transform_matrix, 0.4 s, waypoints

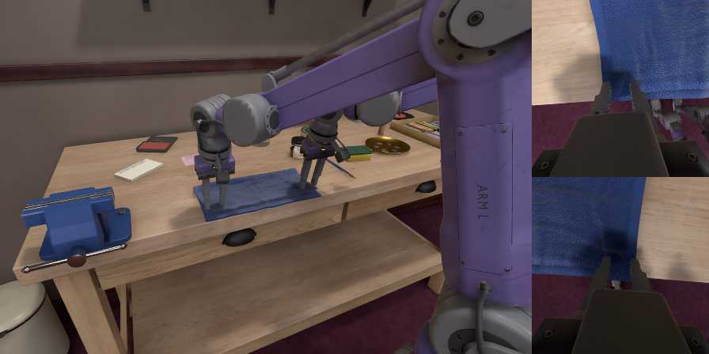R 422 55 914, 24 -4 -97, -16 -99 0, 26. L 464 317 915, 24 -3 -97, -15 -99 0, 26. Camera -99 538 1307, 74 -48 -47, -54 -84 1
right matrix: 0.958 -0.156 0.242 0.422 -0.152 -0.988 -0.035 0.055 0.244 -0.003 -0.970 0.914; gripper: 0.026
left matrix: 0.960 -0.149 0.236 0.464 -0.145 -0.989 -0.033 0.317 0.239 -0.003 -0.971 0.915; gripper: 0.026

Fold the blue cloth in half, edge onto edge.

right matrix: 0.958 -0.156 0.242 0.422 -0.152 -0.988 -0.035 0.055 0.245 -0.003 -0.970 0.900
left matrix: 0.960 -0.149 0.238 0.464 -0.145 -0.989 -0.036 0.316 0.241 0.000 -0.971 0.900
